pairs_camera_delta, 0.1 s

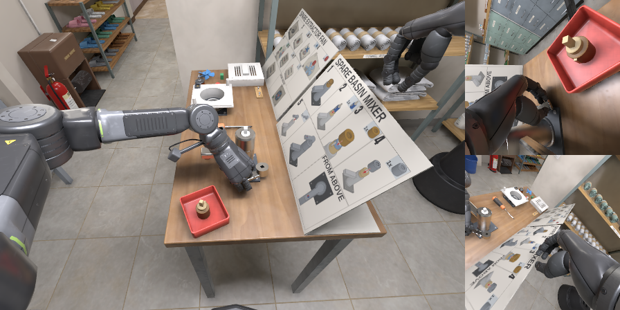R 306 -136 410, 1 68 74, -28 -71 65, 10, tips 15 34 124, 24 60 125, 6 59 125, -10 41 66, -22 39 59. L 21 74 640, 25 40 88, -56 -68 47, 10, tips 12 -34 123, 24 -58 124, 7 -59 124, -10 -41 57, -21 -41 52. Base. Head 13 46. Camera 547, -1 -67 -74

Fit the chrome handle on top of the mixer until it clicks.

R: position x=+0 y=+0 z=+0 grip=-1 thumb thumb_x=+0 thumb_y=+0 thumb_z=+0 index index_x=-1 index_y=-1 index_z=-1 middle middle_x=+0 middle_y=+0 middle_z=+0 ring ring_x=+0 ring_y=+0 ring_z=+0 little little_x=+0 little_y=+0 little_z=+0 | L: position x=+2 y=-3 z=-8 rotation rx=-0.1 ry=+0.0 rz=+0.0 grip=-10 thumb thumb_x=+6 thumb_y=-24 thumb_z=-10 index index_x=-3 index_y=+11 index_z=-4 middle middle_x=-2 middle_y=+12 middle_z=-6 ring ring_x=-1 ring_y=+0 ring_z=-1 little little_x=+0 little_y=+0 little_z=+0 | base forward=+0 left=+0 turn_left=+0.0
